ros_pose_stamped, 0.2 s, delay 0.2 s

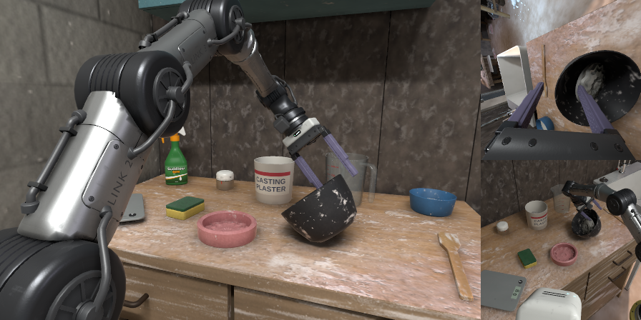R 519 -184 991, -15 -64 -76, 17 74 -65, 68. Camera -139 -206 1161, 92 33 -20, 34 -94 0
pose: {position: {x: 0.5192, y: -0.1845, z: 0.9914}, orientation: {x: -0.107, y: -0.931, z: 0.346, w: 0.040}}
gripper: {position: 0.0677}

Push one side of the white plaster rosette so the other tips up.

pose: {position: {x: 0.5253, y: -0.1564, z: 0.9883}, orientation: {x: -0.106, y: -0.921, z: 0.373, w: 0.043}}
gripper: {position: 0.0680}
